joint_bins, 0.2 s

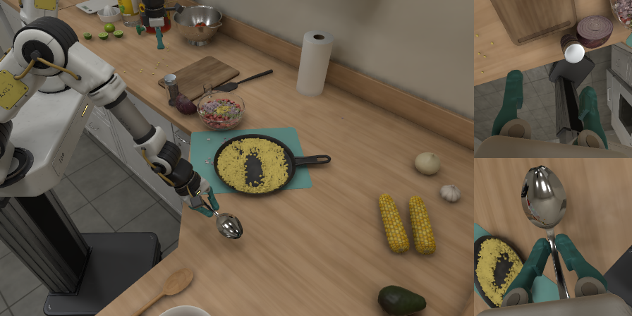R joints -13 42 -15 111 19 -3 35, 543 -207 100, 52 -15 -84, -68 -67 -30, 7. L joints 26 13 -15 113 4 55 -31, 345 414 251, 0 0 -100, 21 -98 0, 72. Torso joints 805. Camera 601 -722 824, 1 69 -72, 100 -1 0

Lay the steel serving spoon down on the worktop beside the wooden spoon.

112 149 97 110 134 144 132 0 128 128 128 128 128 128 128 255 128
